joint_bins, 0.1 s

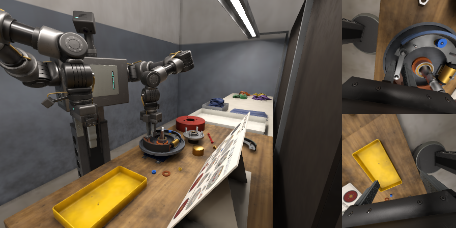R joints 118 29 -115 116 -69 18 85, 477 -206 190, 0 0 -100, -100 0 0, 110. L joints 103 18 -113 125 -68 0 118, 405 133 86, 0 0 -100, 98 22 0, 20. Torso joints 752. Base. Camera 1037 -368 425, -67 69 -27, 71 70 2

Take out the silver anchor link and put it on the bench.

128 128 128 128 128 128 128 255 128 128 128 128 128 128 128 3 128 128 128 128
